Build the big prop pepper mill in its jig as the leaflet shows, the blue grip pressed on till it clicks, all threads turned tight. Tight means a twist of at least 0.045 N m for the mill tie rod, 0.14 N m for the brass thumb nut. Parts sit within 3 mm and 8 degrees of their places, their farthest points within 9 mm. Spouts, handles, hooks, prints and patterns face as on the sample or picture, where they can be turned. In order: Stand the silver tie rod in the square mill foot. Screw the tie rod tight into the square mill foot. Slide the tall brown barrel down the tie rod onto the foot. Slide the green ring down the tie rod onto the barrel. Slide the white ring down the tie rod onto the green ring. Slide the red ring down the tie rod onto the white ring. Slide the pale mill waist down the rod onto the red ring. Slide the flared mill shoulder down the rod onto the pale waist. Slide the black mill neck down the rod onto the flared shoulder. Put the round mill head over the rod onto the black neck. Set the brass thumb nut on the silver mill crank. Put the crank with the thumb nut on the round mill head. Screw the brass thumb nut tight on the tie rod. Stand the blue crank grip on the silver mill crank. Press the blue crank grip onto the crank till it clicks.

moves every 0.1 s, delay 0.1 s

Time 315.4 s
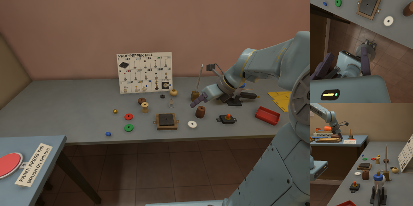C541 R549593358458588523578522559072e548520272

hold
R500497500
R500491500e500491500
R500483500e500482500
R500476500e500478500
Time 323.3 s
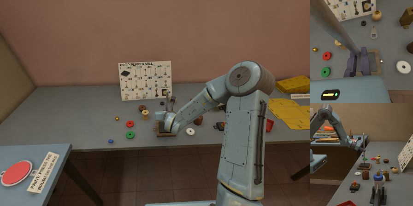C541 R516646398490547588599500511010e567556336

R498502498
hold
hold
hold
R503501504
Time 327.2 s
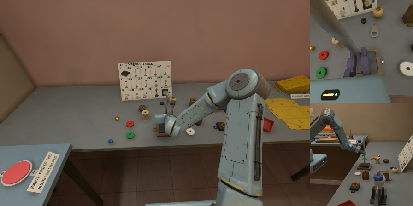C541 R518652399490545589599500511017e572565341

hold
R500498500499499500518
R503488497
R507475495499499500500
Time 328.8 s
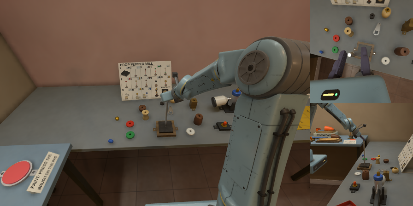C541 R520620399472576559590500543036e549530306

R500497500489496495500e475500501
R501499501487496493500
R500500501485496492500
R500501500484496491500
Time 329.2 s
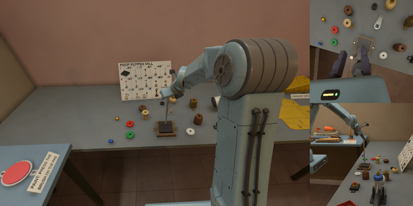C541 R520619399476587542587500549036e539531308

R501502499483497490500
R501503499483498490500
R501503498483499490500
R500503498484499490500
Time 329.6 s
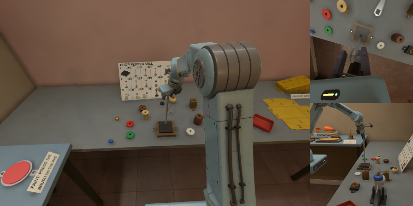C541 R520620399489598518585500552036e532535314

R500503498486494490500
R500503499488487491500
R498502501492471494500
R495501504497455497500
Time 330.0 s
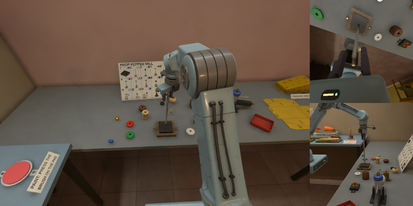C541 R520621398500600501571500570036e529541321

R493501504499447499500
R492500503500444499500
R492500501500444500500
R492500499500443500500
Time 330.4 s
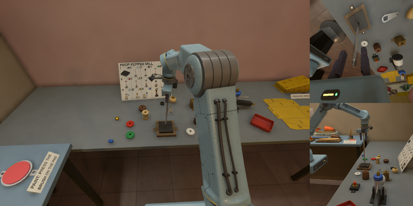C541 R517621400500600500498500600036e533542323

R493501498500444499500
R492501497499444499500
R493501495499445499500
R495500494500445500500
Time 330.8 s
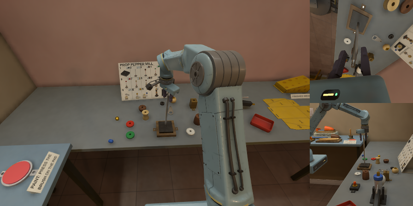C541 R513622398500600500425500566036e536542324

R497500492500443500500
R498500492500444499500
R499501492499444499500
R501500492499444500500e517499500
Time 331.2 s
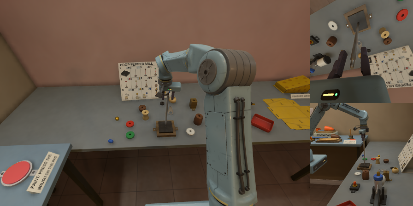C541 R512621395500600500401500487036e541541324

R504500493499444500500e518499500
R505500493500444500500e517499499
R505501494500445500500e516500499
R507501496500446499500e516501500
